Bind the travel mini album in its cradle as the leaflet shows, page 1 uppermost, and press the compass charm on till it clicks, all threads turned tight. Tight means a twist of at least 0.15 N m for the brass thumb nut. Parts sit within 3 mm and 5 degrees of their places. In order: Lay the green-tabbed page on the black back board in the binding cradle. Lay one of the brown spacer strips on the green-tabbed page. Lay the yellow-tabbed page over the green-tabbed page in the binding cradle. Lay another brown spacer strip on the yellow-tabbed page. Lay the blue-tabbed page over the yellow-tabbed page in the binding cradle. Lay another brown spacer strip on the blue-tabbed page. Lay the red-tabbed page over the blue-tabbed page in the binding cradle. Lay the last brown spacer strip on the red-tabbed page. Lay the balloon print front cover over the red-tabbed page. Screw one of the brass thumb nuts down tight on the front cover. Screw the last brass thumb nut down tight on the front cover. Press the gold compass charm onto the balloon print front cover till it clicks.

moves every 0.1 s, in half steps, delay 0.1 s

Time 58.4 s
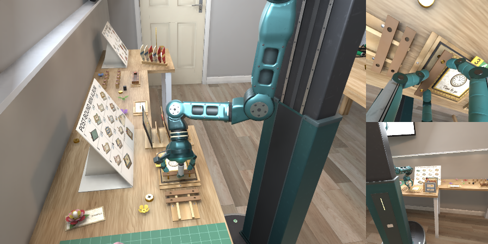C530 R500666439499600509485491598052t500496651i543525653m457525653e562592439

R500520500
hold
hold
Rt500506495
Rt500508494
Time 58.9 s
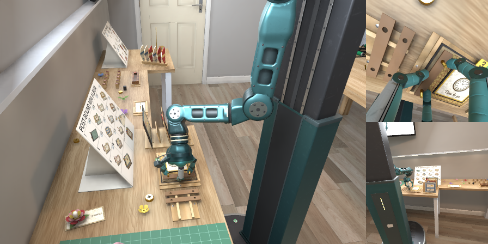C530 R500669439499600509485491598052t500496651i543525653m457525653e561592439

Rt500494499i508505500m492505500
Rt500489499i514508499m485509499
R502504498498500500500t500489499i518510499m482510499
Rt500488502i518510497m484509497
Rt500496503i510506499m501500500
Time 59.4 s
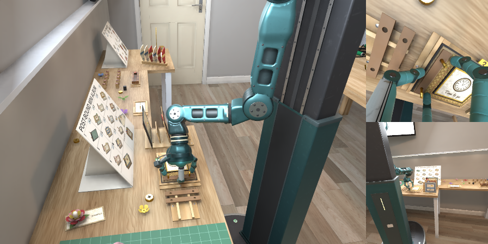C530 R500669439499600509485491598077t500484649i553531652m445532652e561592439

Rt500500503i498499501m508496501
Rt500503501i490494501m510494501
Ri489493501m509495501
Ri492495501m512493501
Rm513492500
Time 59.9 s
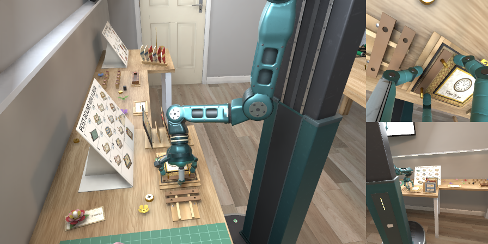C530 R501669439499600508485492599078t500482652i554531652m447530652e561592439

Ri498499500m514492500
Rm510494500
Rm502499501
Rm494503501
Rm487508500
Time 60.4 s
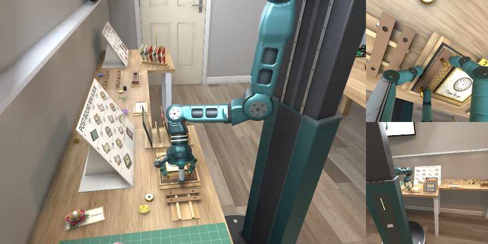C530 R501669439499600509485491598066t500482652i550529653m458524653e561592439

R500496500498502502500t500488500i498499500m503498500
R501464506495514505500t500481492i493496500m510494495
R502430513490526508500t500488486i490494500m509495499
R503426527486532510500t500496486i490494498m508495494
R502444543486534510500t500505492i490494493m509495488
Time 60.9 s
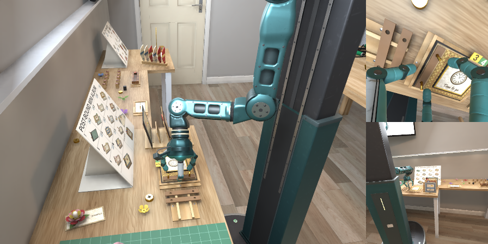C530 R500662440497600505495495600069t500467645i544525653m462522650e565592438

R501456551486536510500t500505497i490494489m511494487
R500460553486536510500i489494487m509495491
R500460555488534510500i490494491m509495497
R502462555488534510500i491495495m508495499
R502464555488534510500t500501500i492495498m510494499
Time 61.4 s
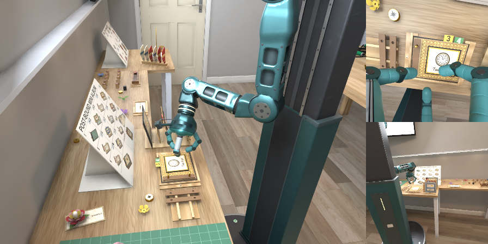C530 R501649452487599494526509596041t500472637i527515638m476514637e567592435

R502468557488534510500t500503499i490494499m505497499
R501472559488534510500t500506500i495497500m505497500
R501478561488534508500t500506500i496497500
R501482561486534508500m502499500
R502484564486534510500t500504500i498499500
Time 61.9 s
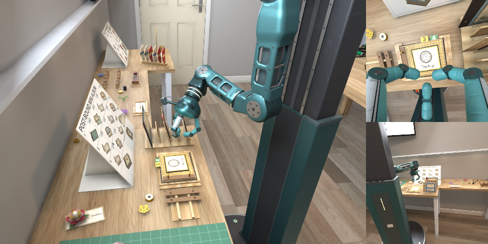C530 R501641468475596488553524582022t500478637i516509637m485509637e564592436

R502488565488534510500t500504500
R502492565488534510500t500501499i498499499m502499499
R502494567488534510500t500503497i494496496m506497496
R502494567488534510500t500501499i499499499m501499499
R502494567488534508500t500503499i497498498m503498498
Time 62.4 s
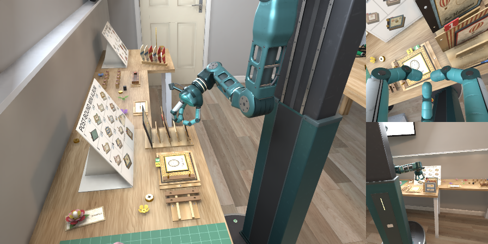C530 R501637485462591486572539558014t500482635i513507635m488507635e560592442

R502494567486534508500t500501502i503502502m497502502
R502494567488534510500
R502494567488534510500
R502494565488536510500
R503494562488532510500
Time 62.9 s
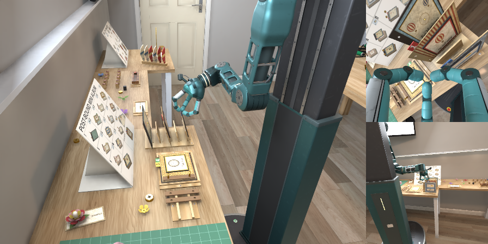C530 R501636503450586488581551528015t500484637i514508636m487508636e559591450

R501496539493520507500
hold
hold
hold
hold
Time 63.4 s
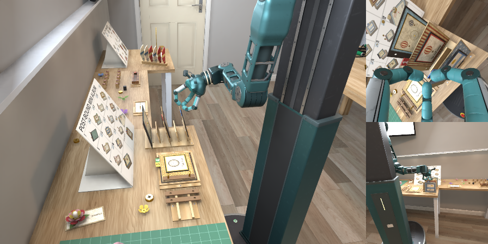C530 R501635512445583492582556512015t500484637i514508636m486508636e559591454

hold
Rt500493508i493496502m507496502
Ri490494496m510494496
Rt500494506i490494495m510494495
Rt500497502i489494492m511494492
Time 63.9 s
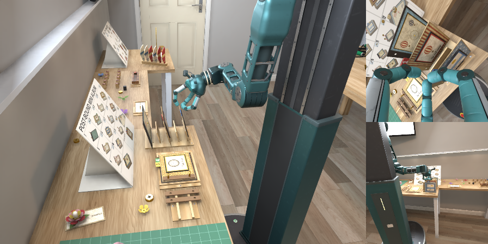C530 R501635512445583492582556512010t500478644i508504636m493504636e559591453

Ri489494493m510494493
Rt500499501i490494493m510494493
Ri489494492
Rm511494492
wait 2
R502522500500500498500m511494491
R504544501500502498500
R504548501
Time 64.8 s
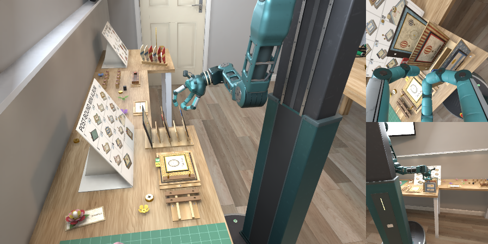C530 R502636512445583492582556512009t500476646i506503636m494503636e559591454

R504534503
R502518500
R502506500
hold
hold
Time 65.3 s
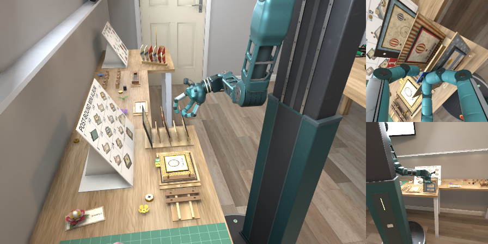C530 R502644512445583492582555512009t500476646i506503636m494503636e559591455

Rt500511500
Rt500514501
Rt500515499
Rt500516496
Rt500520491
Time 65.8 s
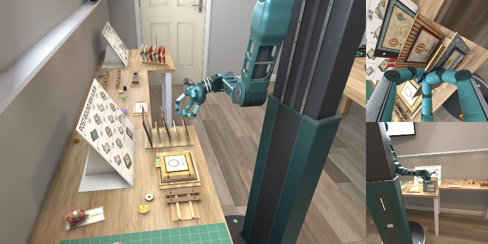C530 R502644512445583492583555512000t500488647i506503636m494503636e559591455

Rt500521487
hold
Rt500519487i488493489
Rm511493489
hold
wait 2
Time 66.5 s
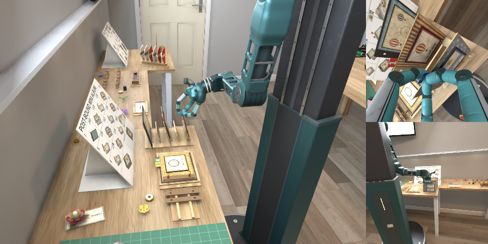C530 R502644512445583492582555512000t500492648i506504635m494503634e559591455

hold
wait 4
R495470485500500502500
R492440466499500504500
R498438436501498496500
R508458414503498486500
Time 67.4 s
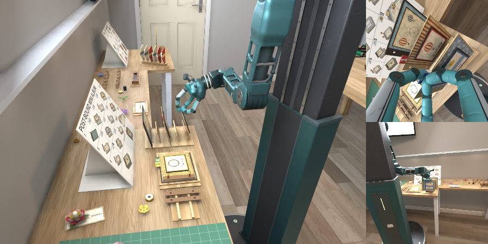C530 R501636507444583492582556512000t500493648i506504634m494503634e559591450

R512474403504500476500
R510484404504500470500
R509492408504500466500
R508498412504500466500
R508500414505500464500
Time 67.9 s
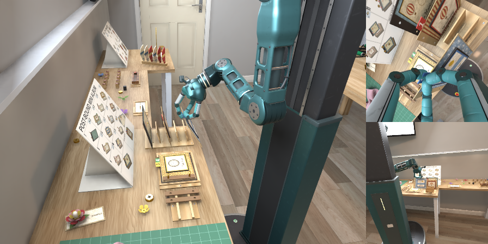C530 R504631482467594496593533514000t500493648i506504634m494503634e565592429

R503504419505500464500
R488514435505500464500
R470526452505500464500
R458536466505500464500
R452542473505500464500
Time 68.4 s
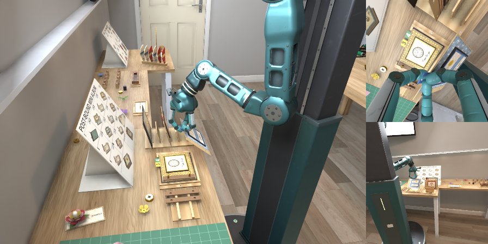C530 R502635465500600501599500514000t500493648i506504634m494503634e574591429

R451544477505500464500
R451544479505500464500
R454546483505500464500
R456548488504500466500
R459552490504500466500
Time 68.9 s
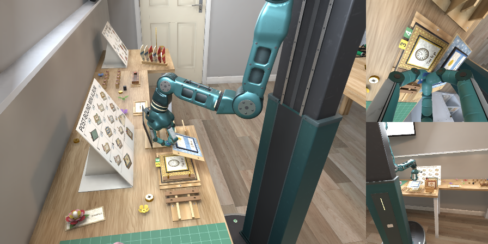C530 R491648460533594505593466513000t500493648i506504634m494503634e554592441

R461552491504500466500
R467548494504500468500
R471544495504500470500
R480534496504500478500
R491516496502500490500
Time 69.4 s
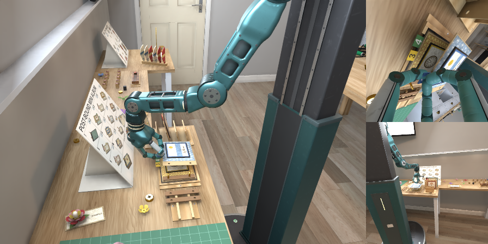C530 R482660458560580508579440511000t500493648i506504634m494503634e526585445

hold
hold
R504500501
hold
hold
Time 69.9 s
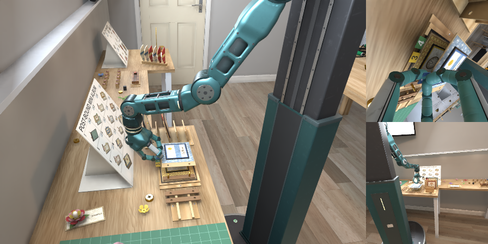C530 R482661458561578509578438511000t500493648i506504634m494503634e521582445

R500506490502500502500
R501510482503500505500
R504512478505500505500
R504512480
R500512490502500502500
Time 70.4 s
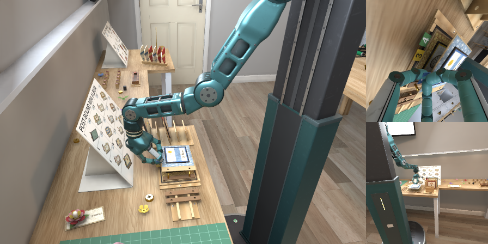C530 R482663455559580511579440509000t500493648i506504634m494503634e523583443

R498512498
R498514500
R500512500
R500506500
hold
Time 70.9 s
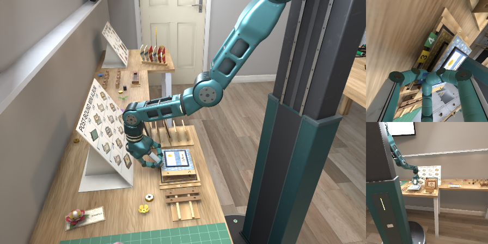C530 R482666454559580511580440509000t500493648i506504634m494503634e522583443

hold
hold
R502510500502500502500
R502518500
R502514498500500502500
hold
